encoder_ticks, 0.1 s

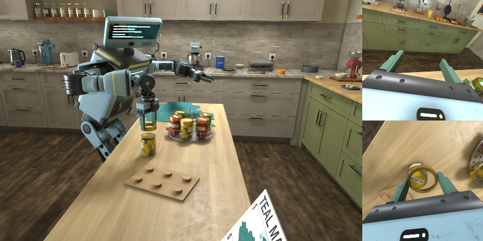R joints 129 73 -99 103 94 -91 -140, 468 -438 140, 0 1 -100, 20 98 1, 72. L joints 109 65 -83 131 15 -68 -99, 586 280 250, 96 2 -27, 2 -100 -1, 94. Torso joints 405. Base. Camera 1001 -1453 553, -32 89 -32, 94 35 1
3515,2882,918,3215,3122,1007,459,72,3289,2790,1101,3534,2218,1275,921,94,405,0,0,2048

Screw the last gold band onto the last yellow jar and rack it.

3504,2877,921,3168,3112,1013,358,58,3289,2791,1100,3534,2218,1275,922,94,405,0,0,2048
